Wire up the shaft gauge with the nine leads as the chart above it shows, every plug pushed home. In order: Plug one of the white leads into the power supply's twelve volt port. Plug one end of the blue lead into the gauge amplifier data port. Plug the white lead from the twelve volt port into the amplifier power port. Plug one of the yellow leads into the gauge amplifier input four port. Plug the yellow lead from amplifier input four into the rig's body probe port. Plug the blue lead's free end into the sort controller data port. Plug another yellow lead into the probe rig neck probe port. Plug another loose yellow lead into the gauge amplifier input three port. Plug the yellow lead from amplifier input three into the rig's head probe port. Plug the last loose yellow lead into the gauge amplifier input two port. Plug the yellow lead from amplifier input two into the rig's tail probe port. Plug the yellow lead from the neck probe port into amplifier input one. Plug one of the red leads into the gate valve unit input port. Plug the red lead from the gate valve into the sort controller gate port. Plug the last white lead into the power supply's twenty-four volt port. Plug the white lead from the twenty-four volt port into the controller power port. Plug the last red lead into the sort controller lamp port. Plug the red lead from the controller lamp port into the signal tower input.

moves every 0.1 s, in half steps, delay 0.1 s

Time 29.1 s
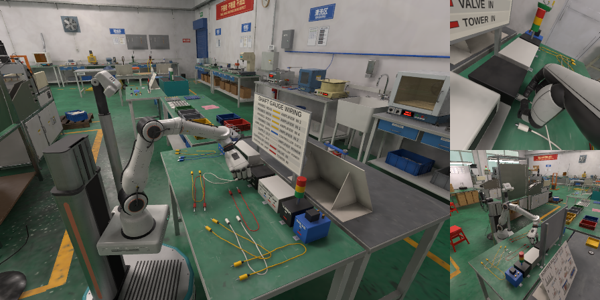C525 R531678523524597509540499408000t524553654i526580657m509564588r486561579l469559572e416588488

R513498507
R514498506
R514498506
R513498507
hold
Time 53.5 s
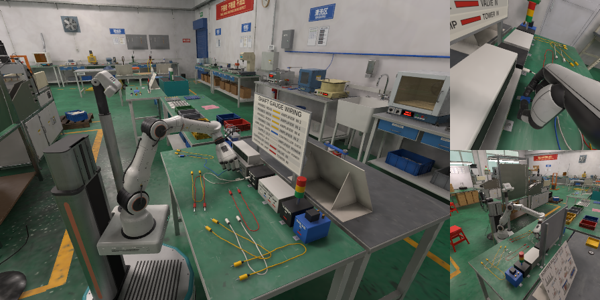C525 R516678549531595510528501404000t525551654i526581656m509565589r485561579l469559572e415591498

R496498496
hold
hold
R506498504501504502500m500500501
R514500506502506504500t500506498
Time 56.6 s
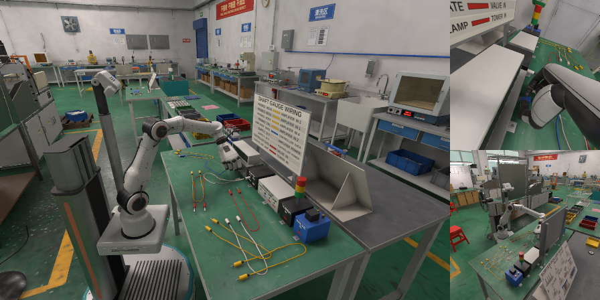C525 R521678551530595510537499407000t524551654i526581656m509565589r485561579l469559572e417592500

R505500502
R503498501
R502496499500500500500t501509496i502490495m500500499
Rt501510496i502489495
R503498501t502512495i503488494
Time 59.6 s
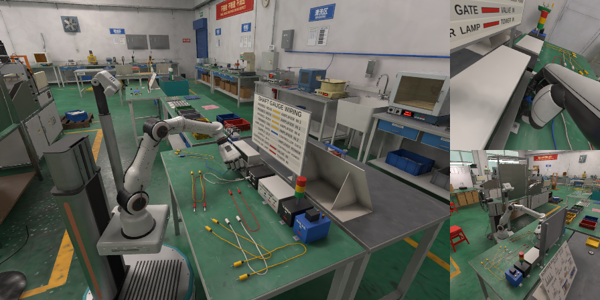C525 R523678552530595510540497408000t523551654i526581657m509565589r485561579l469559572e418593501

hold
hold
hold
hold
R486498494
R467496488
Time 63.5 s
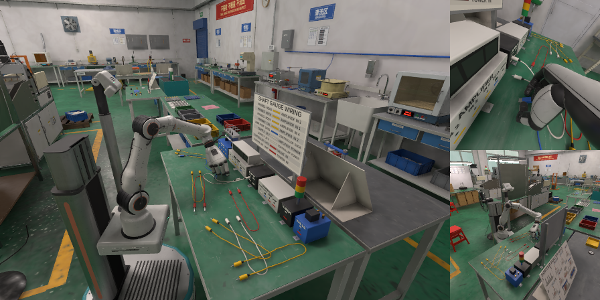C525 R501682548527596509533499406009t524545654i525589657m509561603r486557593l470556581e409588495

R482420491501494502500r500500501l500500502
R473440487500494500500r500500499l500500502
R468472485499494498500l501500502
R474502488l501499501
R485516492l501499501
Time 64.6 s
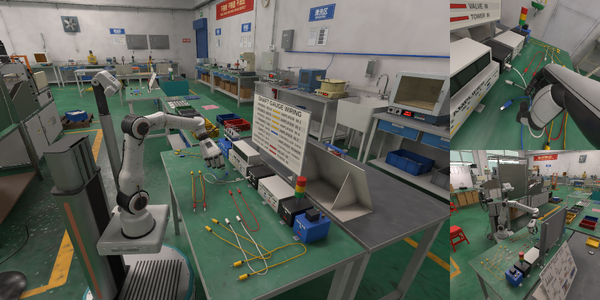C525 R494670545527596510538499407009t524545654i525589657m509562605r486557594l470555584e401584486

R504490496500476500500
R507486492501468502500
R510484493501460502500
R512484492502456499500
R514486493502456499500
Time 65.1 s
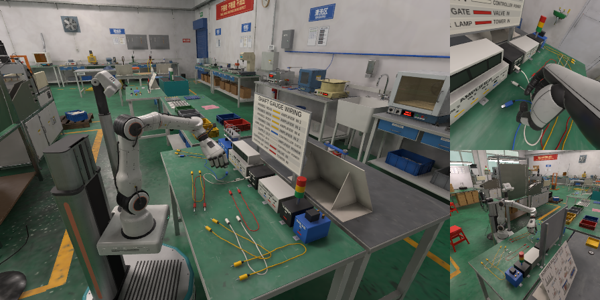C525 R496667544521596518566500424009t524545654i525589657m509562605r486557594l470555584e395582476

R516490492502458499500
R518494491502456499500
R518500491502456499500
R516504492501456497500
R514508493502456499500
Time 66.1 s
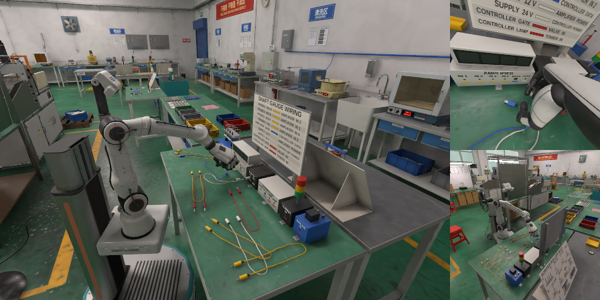C525 R503670543502596528599502489009t524545654i525589657m509562605r486557594l470555584e386581466

hold
hold
hold
R499512507
R500526518
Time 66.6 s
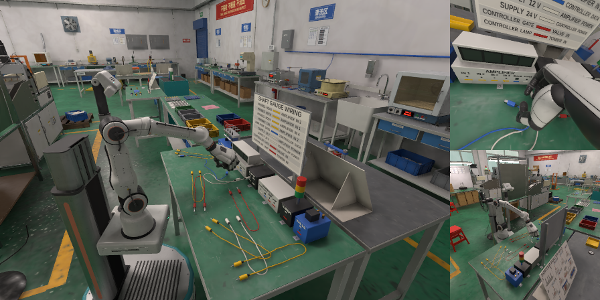C525 R503671543502596528600501492009t524545654i525589657m509562605r486557594l470555584e386581467

R502542526
R501548529
R499546521
R499538512
R499528503
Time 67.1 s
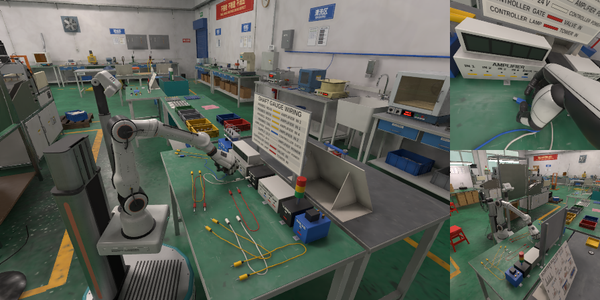C525 R503682549501596528600501492009t524545654i525589657m509562605r486557594l470555584e392581471

R499520498
R499514498
R499508498
R499504498
hold
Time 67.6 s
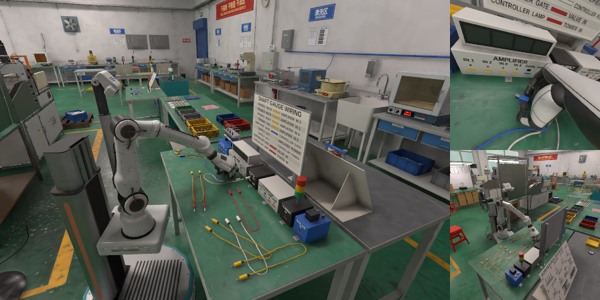C525 R503687550502596528600501492009t524545654i525589657m509562605r486557594l470555584e394582472

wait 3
R499500498
R499502498
hold
R499502498
hold
R499502498t500504500i501495500
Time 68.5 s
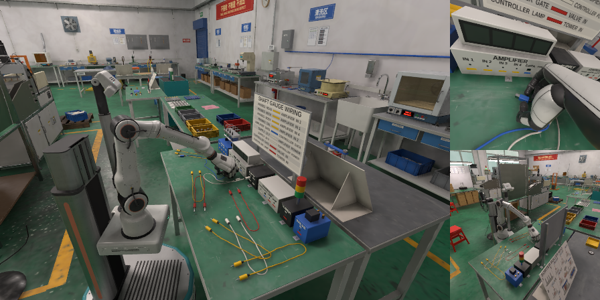C525 R503687550502596528600501492009t524545654i525589656m509562605r486557594l470555584e394582473

hold
hold
R499502498t500503500i500496500
Ri500496501
Ri500496501
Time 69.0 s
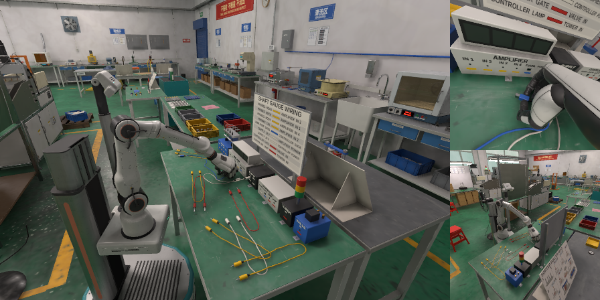C525 R503687550502596528600501492001t525550654i526582656m509562605r486557594l470555584e394582473

Rt500502499i500497498m500500499r500500498l500500499
Rt501507496i502493495m500500495r500500496l500500496
Rt501511494i502489493r500500496l501500496
Rm500500495r500500496l501501496
Rt500509497i501490496m500500496r500500496l501501496
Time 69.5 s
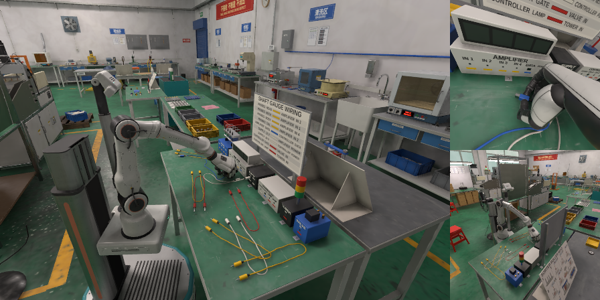C525 R503688550502596528600501492000t525551653i526581655m509562600r486557590l470556580e395582473

R499500498t500505499i501494499m500500496r500500496
Rt500504499i500496499m500500496r500501496l501501497
Rt501505499i501495498m500500496r500501496l500501497
Rt501507498i501493497m500500496r500501496l500501497
Rt501508497i502492496m500500496r499501496l500501497
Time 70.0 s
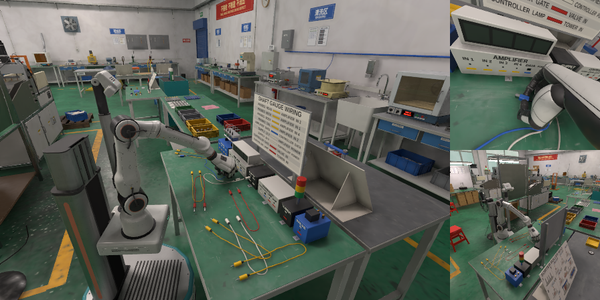C525 R503687550502596528600501492000t525551654i526581656m509562594r486557584l470557576e394582473

Rt501510496i502491495m500501496
R499486498t501512495i502489494r499502498l500501498
R499464498m500502498r500502498l500501499
R499442498500512500500i502488494m500501499
R498430496500532500500t502511496i502489495r500502499
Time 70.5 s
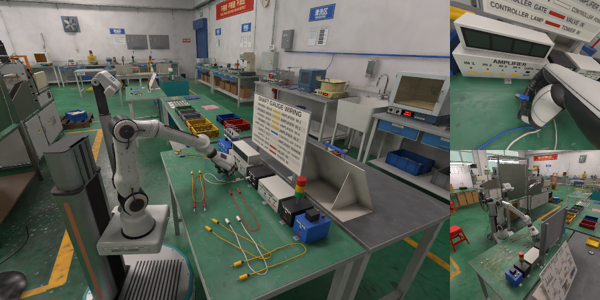C525 R503682549502596528600501491000t524551653i526580656m509564589r486559580l469559573e393582472

R500422496499546498500t502509497i502490496r499502499
R500424496499550498500t502511496i502489495
R502430495498550501500t501512495i502488494
R505432493498550501500
R507464492498550501500
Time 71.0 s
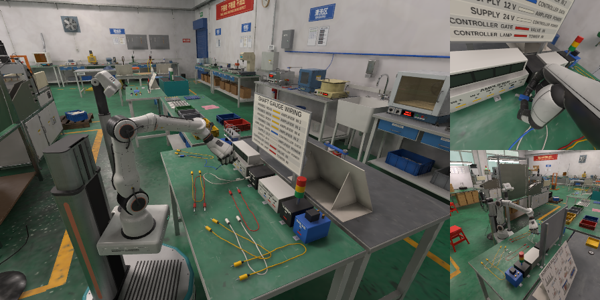C525 R505661548516596524584500445000t524551654i526580656m509564589r485561580l469559572e393582473

R507520492497550499500t502512495
R508562494496550500500
R510572497496550502500
R514566502498546501500
R523552506498538501500
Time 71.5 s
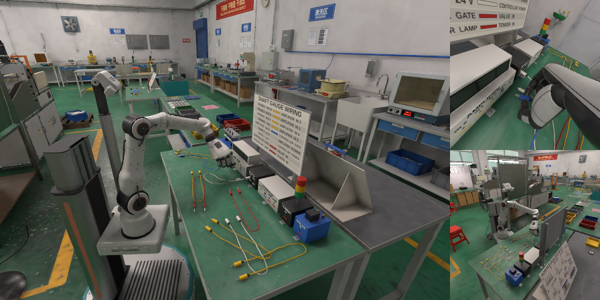C525 R508673546525596513550498414000t524551654i526580656m509564589r485561580l469559572e406585488

R528536511498528501500
R528524511
R519514506500504500500
R507504501
Rt502510496i502490495
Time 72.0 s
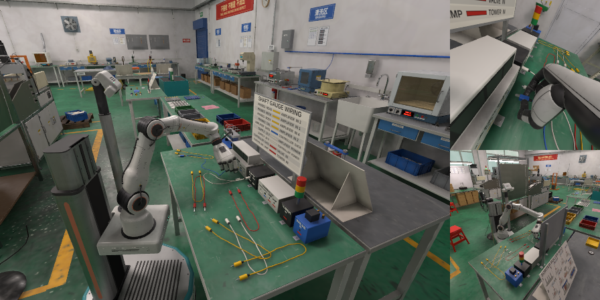C525 R514679548526596508538498408000t524551654i526580656m509564589r485561580l469559572e414590497

Rt501506498i501493497l500500499
Rt501505498i501495497
R504498500503502496500
R513498504505508493500l501500500
R516498505505508493500
R513498504i501494497
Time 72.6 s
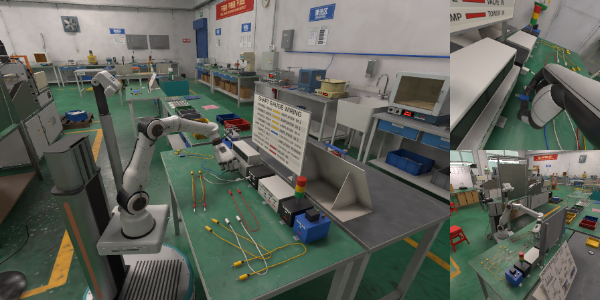C525 R516679549529595510535499406000t524551654i526581656m509564589r485561579l468559572e415590498

R510498502
R505498502
R505498502
hold
R504498500
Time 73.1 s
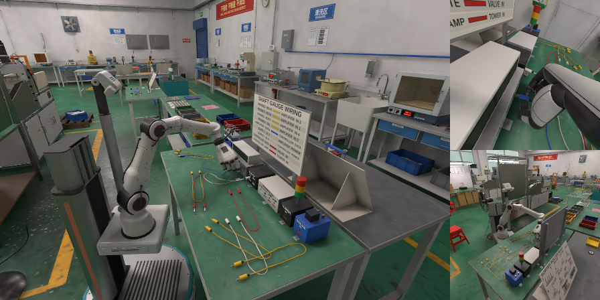C525 R518679550530595510535499406000t524551654i526581656m509564589r485561579l469559572e416591499

R504498500
R504498500
Rt502506498i501493497
Rt502508497i501492496
Rt503509497i502491496
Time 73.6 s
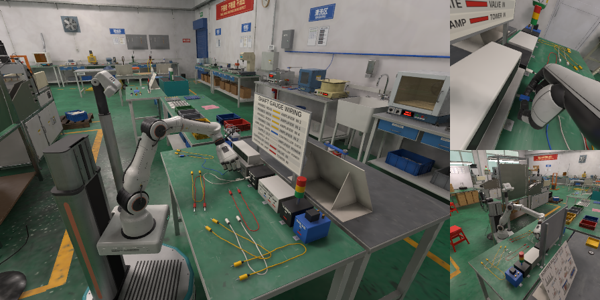C525 R519679550530595510534499406000t524551654i526581656m509564589r485561579l469559572e417592499

Rt503510496i502489495
Rt503512495i502488494
R505498502
Ri502487494
Rt503512495
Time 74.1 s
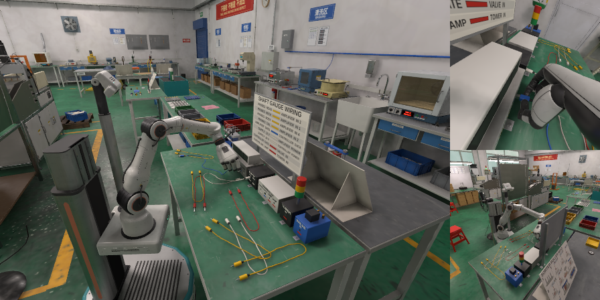C525 R519679550530595510534499406000t524551654i526581656m509564589r485561579l469559572e417592500

hold
hold
R496500496
R485500492
R477500489
R476498488t502509497i502491496
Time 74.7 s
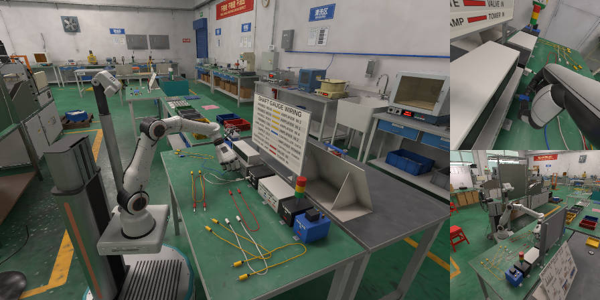C525 R517679550530595510535499406000t524551654i526580656m509564589r485561579l469559572e416591499

R482498491t502505498i501495497
hold
hold
hold
R506498499499498503500
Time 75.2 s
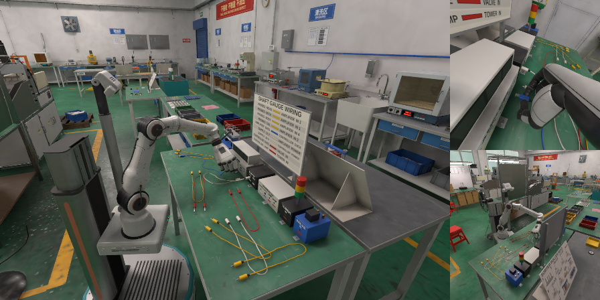C525 R514679549530595510535499406001t525551654i526581656m509564589r485561579l469559572e414590497

R514500502496494502500
R514500502498494501500
R512498501
R507496501
R505498502
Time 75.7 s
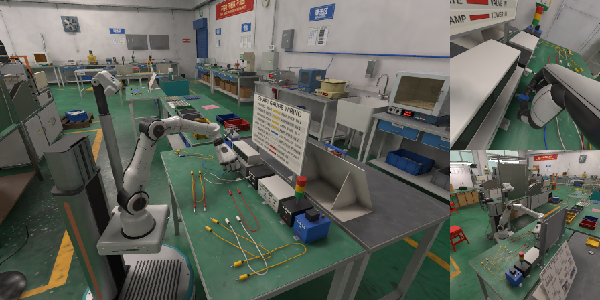C525 R518680549529595510538498407001t525551654i526581656m509564589r485561579l469559572e415591498

R504498500
R504498500
R504498500
R504498500
R504498500t501506498i501493497
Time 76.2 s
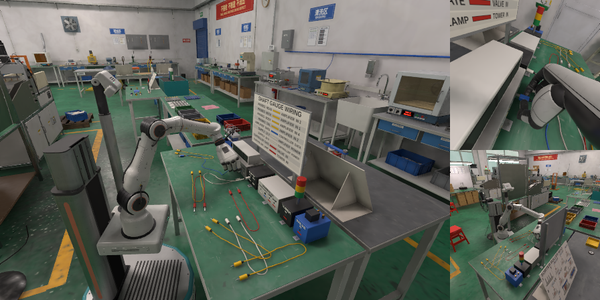C525 R519680550529595510538498407001t525551654i526581656m509564589r485561579l469559572e416591499

Rt501508497i501492496
Rt502509497i502491496
Rt503510496i502490495
Rt503512495i502488494
R504498503t503512495i502487494
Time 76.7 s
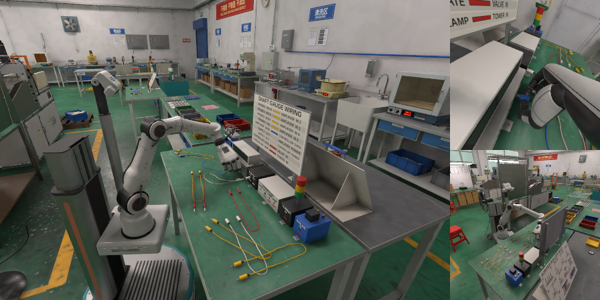C525 R519680550529595510538498407000t524551654i526581656m509564589r485561579l469559572e416591499

R505498502
hold
R505500502
R505500502
hold
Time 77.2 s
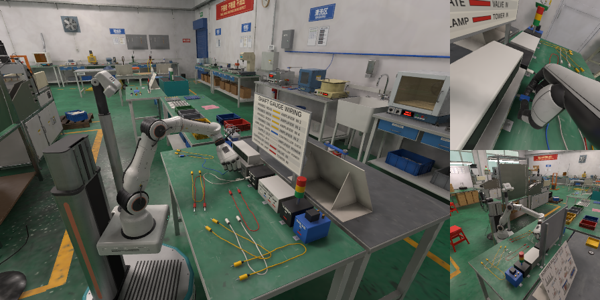C525 R519680550529595510537498407000t524552654i526581656m509564589r485561579l469559572e416591499

R504498500
R494498496
R485500492
R477500489t502511495i502489494
R475498490t502507497i502493496
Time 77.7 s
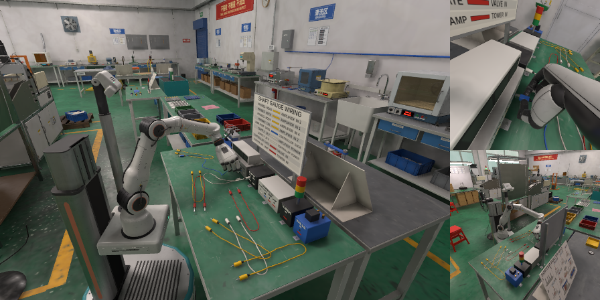C525 R517680549529595510538498407000t525551654i526580656m509564589r485561579l469559572e415590497

R483496493t502505498i501494497
hold
hold
R499498498t501506498
R499498498
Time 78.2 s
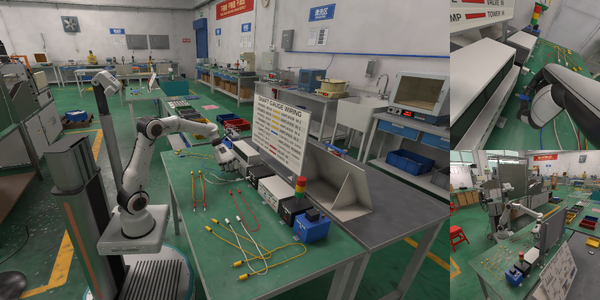C525 R515680548529595510538498407001t525550654i526581656m509564589r485561579l469559572e413589496

R504494503
R511490508
R513492507
R511498504
R507500501
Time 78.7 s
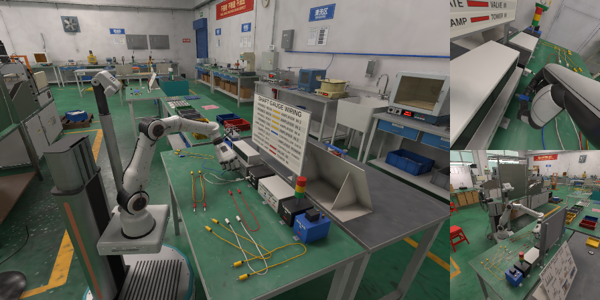C525 R517679550529595510538498407001t525550654i526581656m509564589r485561579l469559572e415591498

R505498502
R503496501
R504498500499500498500
R504498500
R504500500
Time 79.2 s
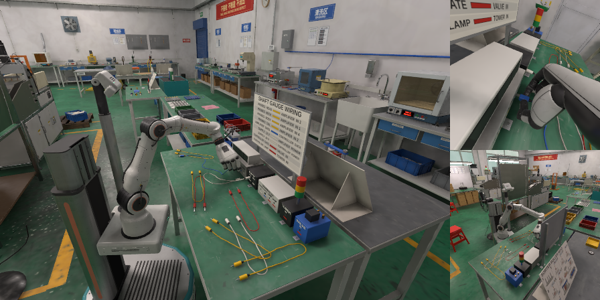C525 R519679551529595509538498407001t525550654i526581656m509564589r485561579l469559572e416591499

R503498501
Rt501507497i501493496
Rt502509497i502492496
Rt502510496i502490495
Rt502512495i502489494
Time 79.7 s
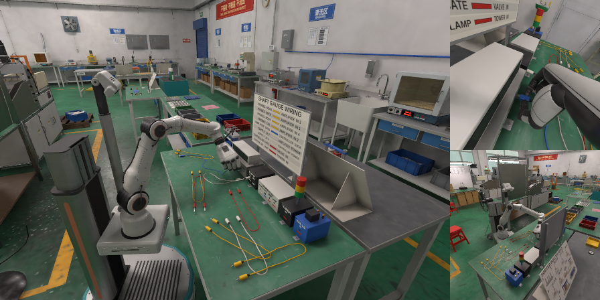C525 R519678551529595509538498407000t524551654i526581656m509564589r485561579l469559572e416591499

R504498500t502513495i502487494
hold
R504500500t503512495
hold
hold
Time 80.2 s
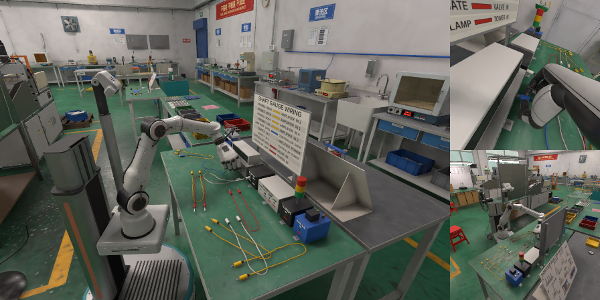C525 R519678551529595509537498407000t524551654i526581656m509564589r485561579l469559572e416591499

hold
R494498496
R483498493
R476500488t502511495i502489494
R476498488t501507497i501493496
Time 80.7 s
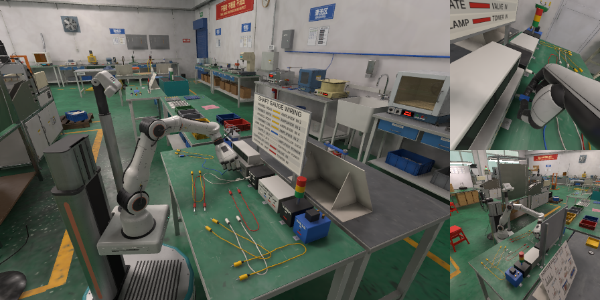C525 R516679550530595509538497407000t525551654i526580657m509564589r485561579l469559572e414590498

R483496493t501505498i501494497
R492498497t501506497i501493496
Rt502505498i501494497
hold
R496498496
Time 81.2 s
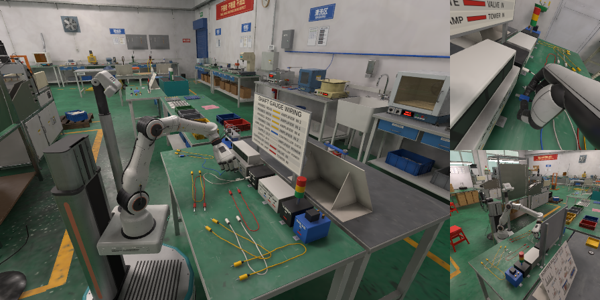C525 R514678549529595509538498407001t525550654i526580656m509564589r485561579l469559572e413589497

R479496490501498502500t501506498
R463494485501492502500
R462486488500478500500t501507498
R470480495500464500500t501508497i501492496
R476476501502456499500t502510496i502491495
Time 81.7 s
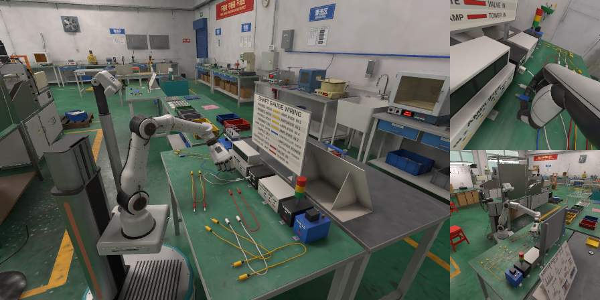C525 R507676547527595514552498415001t525550654i526580656m509564589r485561579l469559572e405585488

R477480507503454501500t502511496i502490495
R476490510501456502500t502512495i502489494
R477498512501456502500t502513494i503487493
R480510510503456501500
R483520506503454501500i502487493
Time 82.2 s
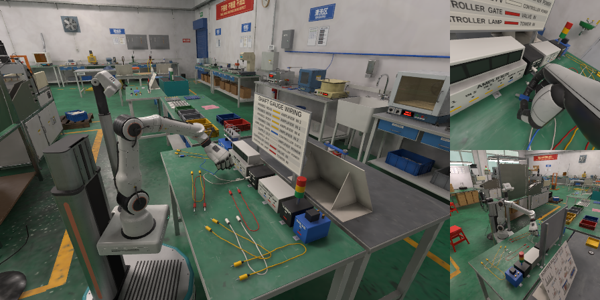C525 R501675551518595524581499441000t525551654i527580656m509564589r485561579l469559572e396582477

R490526503503454501500
R497528499503456501500
R501526497502462499500
R501524497502470499500
R501524497503484501500
